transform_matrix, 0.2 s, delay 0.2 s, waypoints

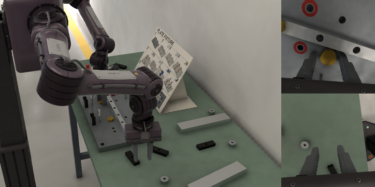R 297 -412 167, 0 0 -100, -99 17 0, 34. L 301 178 39, 1 0 -100, 24 -97 0, 42. Base. Camera -20 -1312 963, 28 82 -50, 95 -33 0
right matrix: -0.166 -0.986 -0.003 0.297 -0.986 0.166 0.000 -0.412 0.001 0.003 -1.000 0.167; gripper: 0.034
left matrix: 0.971 0.239 0.005 0.301 0.239 -0.971 0.000 0.178 0.005 0.001 -1.000 0.039; gripper: 0.042
base: 0.000 0.000 0.000

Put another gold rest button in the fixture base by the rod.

right matrix: -0.158 -0.987 -0.005 0.298 -0.987 0.158 0.001 -0.413 -0.001 0.005 -1.000 0.166
left matrix: 0.968 0.252 0.001 0.295 0.252 -0.968 -0.001 0.219 0.001 0.001 -1.000 0.059
